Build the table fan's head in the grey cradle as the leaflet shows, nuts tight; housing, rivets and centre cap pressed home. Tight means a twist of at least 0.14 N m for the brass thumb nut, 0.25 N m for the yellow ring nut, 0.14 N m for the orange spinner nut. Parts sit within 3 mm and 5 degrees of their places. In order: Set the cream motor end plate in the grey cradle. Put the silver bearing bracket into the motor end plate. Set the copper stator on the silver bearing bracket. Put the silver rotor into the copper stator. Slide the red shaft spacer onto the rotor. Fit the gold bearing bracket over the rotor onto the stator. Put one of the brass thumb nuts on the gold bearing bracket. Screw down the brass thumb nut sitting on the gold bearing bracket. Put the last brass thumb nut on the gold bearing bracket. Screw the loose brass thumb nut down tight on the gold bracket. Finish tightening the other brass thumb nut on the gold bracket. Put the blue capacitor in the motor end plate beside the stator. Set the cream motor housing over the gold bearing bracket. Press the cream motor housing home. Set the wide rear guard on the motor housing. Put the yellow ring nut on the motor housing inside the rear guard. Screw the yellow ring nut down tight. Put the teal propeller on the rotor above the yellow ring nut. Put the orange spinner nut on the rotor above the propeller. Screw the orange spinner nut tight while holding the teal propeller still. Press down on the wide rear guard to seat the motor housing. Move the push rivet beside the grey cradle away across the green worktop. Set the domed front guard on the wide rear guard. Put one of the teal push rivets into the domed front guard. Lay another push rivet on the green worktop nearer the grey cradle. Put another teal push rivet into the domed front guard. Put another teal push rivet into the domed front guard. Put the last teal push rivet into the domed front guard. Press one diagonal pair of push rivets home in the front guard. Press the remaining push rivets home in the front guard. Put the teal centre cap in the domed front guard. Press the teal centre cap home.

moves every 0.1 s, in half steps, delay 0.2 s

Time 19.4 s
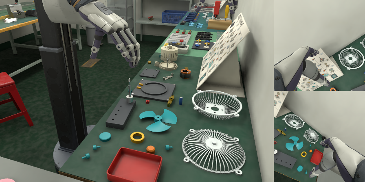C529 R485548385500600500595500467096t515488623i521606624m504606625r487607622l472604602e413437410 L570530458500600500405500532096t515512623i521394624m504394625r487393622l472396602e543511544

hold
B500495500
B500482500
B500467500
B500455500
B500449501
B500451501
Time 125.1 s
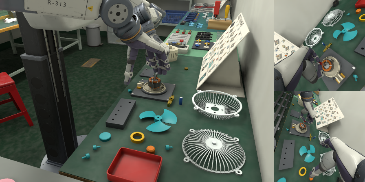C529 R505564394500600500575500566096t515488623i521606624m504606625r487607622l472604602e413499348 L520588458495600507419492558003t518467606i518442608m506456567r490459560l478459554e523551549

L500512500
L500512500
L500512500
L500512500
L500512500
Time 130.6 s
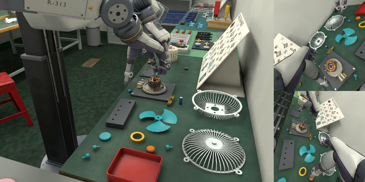C529 R505564394500600500575500566096t515488623i521606624m504606625r487607622l472604602e413499348 L520575458495600507419492558072t515513623i515394624m506457574r490460566l479461559e526546546

L516498476496476502500t500492500i500511500
L521498468494468503500i500511500e498504460
L524502461492464505500t500498498i500511500e496506456
L524510461490462505500t500491500i500511500e492512457
L524526461490460503500t500488500i500512500
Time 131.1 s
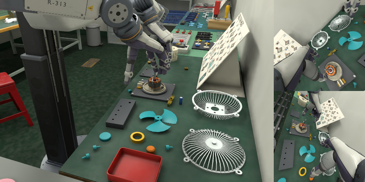C529 R505564394500600500575500566096t515488623i521606624m504606625r487607622l472604602e413499348 L522575453492600503411491544046t515496625i515414626m506457574r490460566l479461559e525548541

L524542461490460501500t500489500i500512500
L524560461490460501500t500490500i500506500
L524570461490460501500t500491500i500505500
L522572462490462501500t500494500i500502500
L521566466492466499500t500498499i500507499m500500499r500500499l500500499e473524467
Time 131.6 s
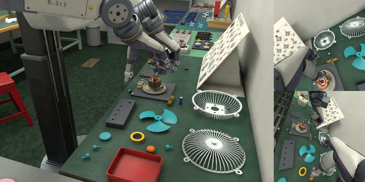C529 R505564394500600500575500566096t515488623i521606624m504606625r487607622l472604602e413499348 L529582443490599491401491512025t515483625i515430626m506457574r490460566l479461559e521553531

L514550475494474499500t500496500i500501500m500500501r500499500l500501500e481516474
L508532483496484498500t500496499i500504499m500500499
L505514491496492500500t500494499i500504499m500500497r500499498l500500498
Lt500499500i500498500m500499500r500500501l500500501
Lm500500501l500500501
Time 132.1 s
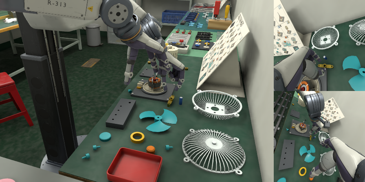C529 R505564394500600500575500566096t515488623i521606624m504606625r487607622l472604602e413499348 L533597435493598483401491486015t515476624i515434625m506457574r490460566l479461559e515559523

hold
Lm500500501
L500506500
L500514500502500498500
L500526500
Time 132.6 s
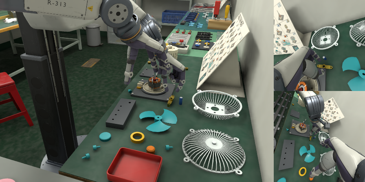C529 R505564394500600500575500566096t515488623i521606624m504606625r487607622l472604602e413499348 L534597435493598482402490485015t515475624i515432625m506457574r490460567l479461560e515560523

L498536500
L498538500
L500530500
L500518500
L500510500
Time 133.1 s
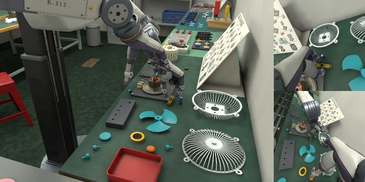C529 R505564394500600500575500566096t515488623i521606624m504606625r487607622l472604602e413499348 L534604435494598483402491485015t515475624i515432625m506456574r490460567l479461560e513562523

hold
hold
Lt500499500i500501500
Lt500495500i500505500
hold
Lt500495500i500505500
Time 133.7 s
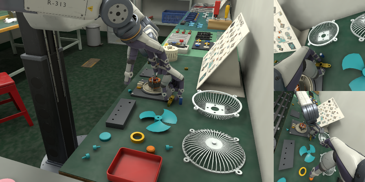C529 R505564394500600500575500566096t515488623i521606624m504606625r487607622l472604602e413499348 L534607435494598482401491485015t515474624i515433625m506456574r490460567l479461560e512563523

Lt499495500i500505500
Lt499495500i500505500
Lt499494500i500505500
Lt499493499i500500499
Lt499492499i500499499
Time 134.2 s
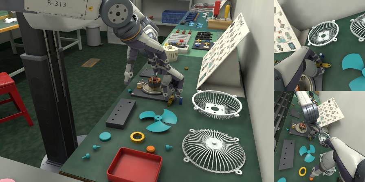C529 R505564394500600500575500566096t515488623i521606624m504606625r487607622l472604602e413499348 L534607435494598482401491485008t516470625i515439626m506456574r490460567l479461560e512563523

Lt499495498i501504499
Lt499492498i501509499m500500499r500500498l500500499
Lt499488496i502514497m500500497r500500497l501500497
Lt499487496
Lm500500497r500500497l501499497
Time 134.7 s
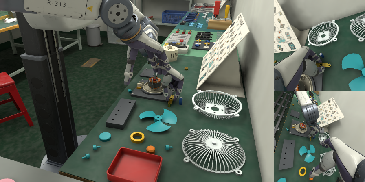C529 R505564394500600500575500566096t515488623i521606624m504606625r487607622l472604602e413499348 L534607435494598482402491485005t517468625i516440626m506456574r490460566l479461559e512563523

Lm500500497r500500497l501500497
Lm500500497
Lm500500497r500500497l500500498
Lm500500497r499500497l500500498
hold
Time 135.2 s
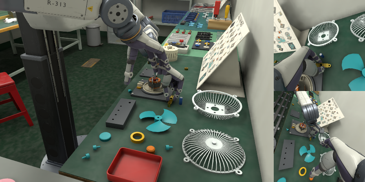C529 R505564394500600500575500566096t515488623i521606624m504606625r487607622l472604602e413499348 L534607435494598482401491485004t517468625i516442626m507456569r491460561l480461555e512563523

Lm500500497r500499497l500499498
L500500502
L500496502
L500490502m500499497r499499499l500499499
L498476504
L493458509t500490497i501510496r499499499l500499499e513486507
